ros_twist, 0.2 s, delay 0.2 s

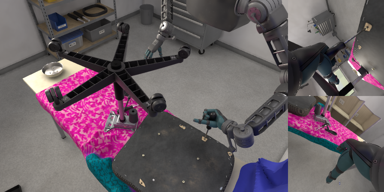R 162 -282 136, 0 0 -100, 100 0 0, 96, tips 15 -12 123, 21 106 124, 4 106 125, -13 107 122. L 366 301 232, 56 -81 -20, 83 51 22, 17, tips -2 0 123, 19 -31 80, 5 -32 73, -9 -29 69. Base. Camera 940 666 1023, -41 -57 -71, -81 59 0

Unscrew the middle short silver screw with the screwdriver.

right_twist: {linear: {x: 0.000, y: 0.000, z: 0.000}, angular: {x: 0.00, y: 0.00, z: 0.00}}
right_gripper: {position: 0.096}
right_thumb: {thumb_x: 0.000, thumb_y: 0.000, thumb_z: 0.000}
right_index: {index_x: 0.000, index_y: 0.000, index_z: 0.000}
right_middle: {middle_x: 0.000, middle_y: 0.000, middle_z: 0.000}
right_ring: {ring_x: 0.000, ring_y: 0.000, ring_z: 0.000}
left_twist: {linear: {x: 0.000, y: 0.000, z: 0.000}, angular: {x: 0.00, y: 0.00, z: 0.00}}
left_gripper: {position: 0.019}
left_thumb: {thumb_x: 0.000, thumb_y: 0.000, thumb_z: 0.000}
left_index: {index_x: 0.000, index_y: -0.011, index_z: -0.016}
left_middle: {middle_x: -0.002, middle_y: 0.002, middle_z: -0.007}
left_ring: {ring_x: 0.000, ring_y: 0.000, ring_z: 0.000}
cmd_vel: {linear: {x: 0.000, y: 0.000}, angular: {z: 0.00}}
